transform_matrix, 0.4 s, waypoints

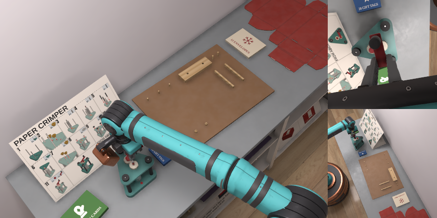R 520 340 218, 0 0 -100, -93 -36 0, 18. Camera -152 376 1403, 55 -14 -82, -34 -94 -7
matrix: 0.359 -0.933 0.000 0.520 -0.933 -0.359 0.001 0.340 -0.001 -0.001 -1.000 0.218; gripper: 0.018

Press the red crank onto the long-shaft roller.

matrix: 0.359 -0.933 0.001 0.520 -0.933 -0.359 0.001 0.338 -0.001 -0.001 -1.000 0.212; gripper: 0.000
